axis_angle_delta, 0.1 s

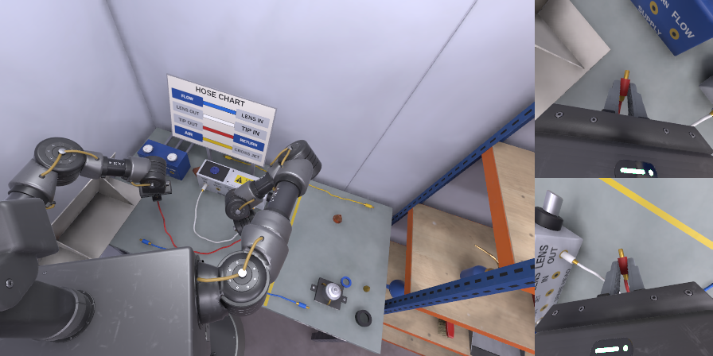R 335 -362 86, 19 -27 -94, -96 -26 -12, 15. L 552 35 92, 36 21 -91, 15 -97 -17, 15. Base. Camera -24 -244 1063, 52 -17 -84, -17 -98 9

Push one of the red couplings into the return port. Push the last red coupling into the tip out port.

right position: 4.3 4.0 0.5; rotation: -0.15 -0.19 0.97 10.8; gripper: 0.0
left position: 2.5 0.6 0.0; rotation: 0.24 0.02 -0.97 7.6; gripper: 0.0
base: 0.0 0.0 0.0
